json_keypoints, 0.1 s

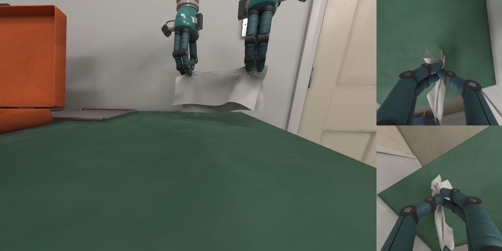R 529 -69 1045, 1 0 -100, -95 31 -1, 0, tips 0 -2 143, 12 9 146, -12 11 144. L 581 101 1045, 0 1 -100, 95 -30 0, 0, tips 0 5 143, 12 -4 144, -12 -6 145. Base. Head 12 14. Camera 190 19 981, 95 19 -25, 20 -98 0
{"right": {"points": [528.7, -68.6, 1164.9, 538.9, -72.3, 1045.0, 519.9, -66.1, 1044.9], "thumb": [0.0, -1.9, 142.6], "index": [11.5, 8.9, 146.1], "middle": [-11.5, 11.1, 143.6]}, "left": {"points": [580.8, 100.2, 1165.4, 590.3, 98.1, 1045.4, 571.2, 104.1, 1045.4], "thumb": [0.0, 5.1, 143.1], "index": [11.5, -3.5, 144.2], "middle": [-11.5, -6.2, 145.1]}, "base": [0.0, 0.0, 0.000], "head": [0.202, 0.248]}

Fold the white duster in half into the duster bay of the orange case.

{"right": {"points": [506.1, -65.9, 1165.4, 515.8, -70.8, 1045.4, 497.7, -62.2, 1045.3], "thumb": [0.0, 16.4, 130.6], "index": [11.5, -11.2, 136.0], "middle": [-11.5, 0.1, 138.4]}, "left": {"points": [579.1, 94.2, 1165.3, 588.2, 90.8, 1045.3, 570.0, 99.3, 1045.4], "thumb": [0.0, -14.1, 131.5], "index": [11.5, 10.6, 136.9], "middle": [-11.5, 10.0, 137.1]}, "base": [-0.1, 0.2, 0.000]}
